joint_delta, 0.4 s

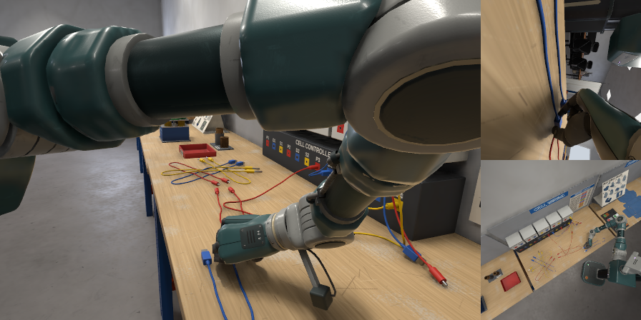R joints -6 101 -36 116 -13 48 -7, 342 -243 11, 60 52 -61, -65 76 1, 9, tips 14 30 125, 15 64 126, 6 43 74, -10 40 66, -21 39 60. Torso joints 612. Base. Camera -126 -492 339, 87 43 -25, 45 -89 1

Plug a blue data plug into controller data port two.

R498497502499496499503491t501507499i501491499m500500500r500500500l500500500 B500500500
